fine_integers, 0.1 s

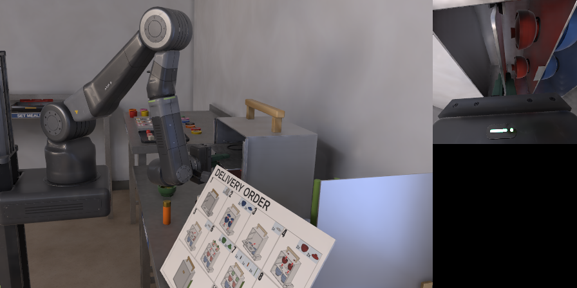R 520 -104 974, 91 41 1, 1 0 -100, 4. Base. Camera 173 -1202 1306, 27 93 -24, 96 -27 3
51963,-10361,97354,-13730,8874,-8947,391,0,0,0

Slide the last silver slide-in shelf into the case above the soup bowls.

54592,-10330,97222,-13770,8917,-8942,42,1,9,0
